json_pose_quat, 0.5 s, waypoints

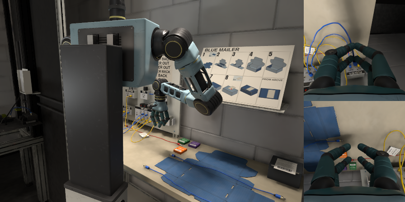R 341 -78 176, 2 -1 -100, 38 92 0, 15, tips 19 -16 131, 19 15 131, -19 16 131, -19 -15 131. L 497 368 208, 12 13 -98, 30 94 16, 0, tips 19 6 130, 19 -4 130, -19 -8 131, -19 6 130. Base. Camera -605 -426 520, 90 38 -21, 39 -92 2
{"right": {"position": [0.341, -0.078, 0.176], "rotation": [0.008, 0.195, 0.981, -0.002], "gripper": 0.015, "thumb": [0.019, -0.016, 0.131], "index": [0.019, 0.015, 0.131], "middle": [-0.019, 0.016, 0.131], "ring": [-0.019, -0.015, 0.131]}, "left": {"position": [0.497, 0.368, 0.208], "rotation": [0.051, 0.155, 0.984, 0.073], "gripper": 0.000, "thumb": [0.019, 0.006, 0.130], "index": [0.019, -0.004, 0.130], "middle": [-0.019, -0.008, 0.131], "ring": [-0.019, 0.006, 0.130]}, "base": [0.000, 0.000, 0.000]}

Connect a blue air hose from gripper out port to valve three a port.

{"right": {"position": [0.329, -0.085, 0.167], "rotation": [-0.001, 0.151, 0.989, 0.000], "thumb": [0.019, -0.015, 0.131], "index": [0.019, 0.016, 0.131]}, "left": {"position": [0.585, 0.349, 0.262], "rotation": [0.086, 0.154, 0.978, 0.111], "thumb": [0.019, -0.006, 0.123], "index": [0.019, 0.014, 0.119], "middle": [-0.019, 0.015, 0.118], "ring": [-0.019, -0.015, 0.118]}}
